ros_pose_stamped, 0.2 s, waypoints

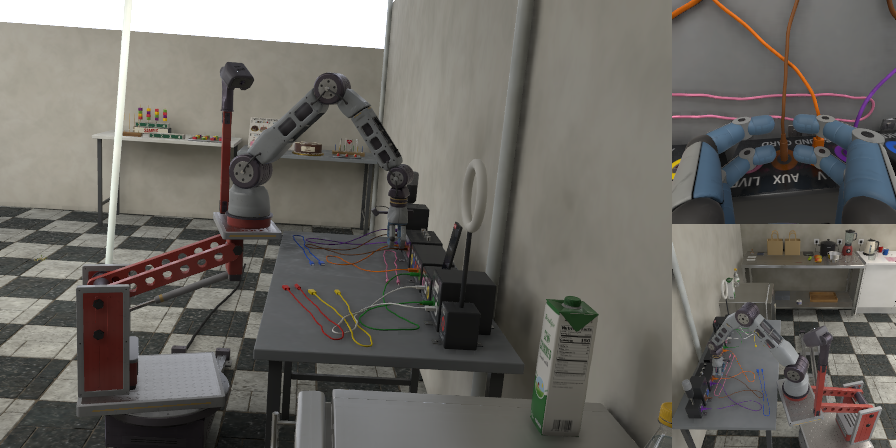R 759 -295 856, 4 6 -100, 26 96 7, 18, tips 18 -17 131, 18 17 131, -18 17 131, -18 -17 131. Base. Camera -95 -2401 1420, 28 94 -21, 96 -27 7
pose: {position: {x: 0.7585, y: -0.2946, z: 0.8560}, orientation: {x: 0.133, y: 0.990, z: 0.032, w: 0.016}}
gripper: {position: 0.0175}
thumb: {thumb_x: 0.0184, thumb_y: -0.0166, thumb_z: 0.1306}
index: {index_x: 0.0184, index_y: 0.0170, index_z: 0.1308}
middle: {middle_x: -0.0184, middle_y: 0.0173, middle_z: 0.1307}
ring: {ring_x: -0.0184, ring_y: -0.0170, ring_z: 0.1310}
base: {forward: 0.0000, left: 0.0000, turn_left: 0.000}

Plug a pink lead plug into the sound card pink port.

pose: {position: {x: 0.7448, y: -0.2998, z: 0.8729}, orientation: {x: 0.205, y: 0.978, z: 0.034, w: 0.016}}
gripper: {position: 0.0165}
thumb: {thumb_x: 0.0184, thumb_y: -0.0169, thumb_z: 0.1311}
index: {index_x: 0.0184, index_y: 0.0167, index_z: 0.1309}
middle: {middle_x: -0.0184, middle_y: 0.0171, middle_z: 0.1307}
ring: {ring_x: -0.0184, ring_y: -0.0166, ring_z: 0.1311}
base: {forward: -0.0001, left: -0.0001, turn_left: 0.000}
